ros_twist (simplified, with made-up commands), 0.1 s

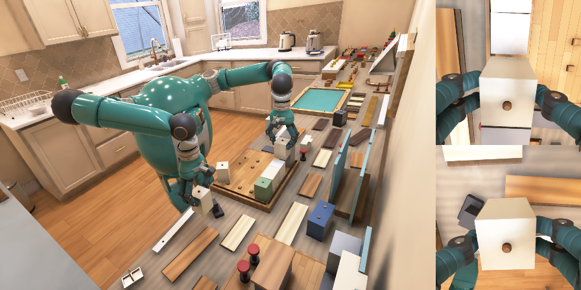R 491 -213 163, 1 0 -100, 25 -97 0, 43, tips 0 -31 146, 12 29 146, -12 29 146. L 504 181 165, 1 0 -100, -97 -23 -1, 43, tips 0 30 145, 12 -31 147, -12 -30 146. Base. Camera 966 -454 639, -70 50 -51, 64 76 -13

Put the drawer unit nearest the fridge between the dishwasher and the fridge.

right_twist: {linear: {x: 0.000, y: 0.000, z: 0.000}, angular: {x: 0.00, y: 0.00, z: 0.00}}
right_gripper: {position: 0.027}
right_thumb: {thumb_x: 0.000, thumb_y: 0.000, thumb_z: 0.000}
right_index: {index_x: 0.000, index_y: 0.000, index_z: 0.000}
right_middle: {middle_x: 0.000, middle_y: 0.000, middle_z: 0.000}
left_twist: {linear: {x: 0.000, y: 0.000, z: -0.022}, angular: {x: 0.00, y: 0.00, z: 0.00}}
left_gripper: {position: 0.028}
left_thumb: {thumb_x: 0.000, thumb_y: 0.000, thumb_z: 0.000}
left_index: {index_x: 0.000, index_y: 0.000, index_z: 0.000}
left_middle: {middle_x: 0.000, middle_y: 0.000, middle_z: 0.000}
cmd_vel: {linear: {x: 0.000, y: 0.000}, angular: {z: 0.00}}
